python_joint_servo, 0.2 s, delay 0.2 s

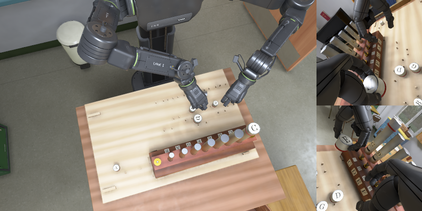R joints 123 18 -127 118 62 -41 87, 472 16 227, 0 2 -100, 87 49 1, 40, tips 12 13 104, 20 65 105, 6 66 105, -8 34 55, -18 33 50. L joints 92 58 -95 114 88 -49 2, 490 147 217, 0 0 -100, -58 81 1, 29, tips 12 -18 104, 20 -60 105, 5 -60 105, -8 -35 47, -18 -35 43. Torso joints 873. Base. Camera 753 -219 1133, -32 8 -94, 27 96 -1
right.servo_j([2.149, 0.320, -2.225, 2.053, 1.086, -0.707, 1.518])
right.gripper.move(0.040)
right.move_thumb(0.012, 0.013, 0.104)
right.move_index(0.020, 0.065, 0.105)
right.move_middle(0.006, 0.066, 0.105)
right.move_ring(-0.008, 0.034, 0.055)
right.move_little(-0.018, 0.033, 0.050)
left.servo_j([1.602, 1.017, -1.665, 1.998, 1.533, -0.863, 0.038])
left.gripper.move(0.029)
left.move_thumb(0.012, -0.018, 0.104)
left.move_index(0.020, -0.060, 0.105)
left.move_middle(0.005, -0.060, 0.105)
left.move_ring(-0.008, -0.035, 0.047)
left.move_little(-0.018, -0.035, 0.043)
torso.move(0.873)
base.move(0.000, 0.000, 0.000)

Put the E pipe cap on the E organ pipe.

right.servo_j([1.928, 0.289, -2.243, 2.105, 0.756, -0.841, 1.742])
right.move_ring(-0.008, 0.033, 0.055)
left.servo_j([1.743, 0.753, -1.611, 1.752, 1.515, -1.004, 0.318])
left.gripper.move(0.014)
left.move_thumb(0.014, -0.040, 0.098)
left.move_index(0.018, -0.047, 0.102)
left.move_middle(0.005, -0.049, 0.102)
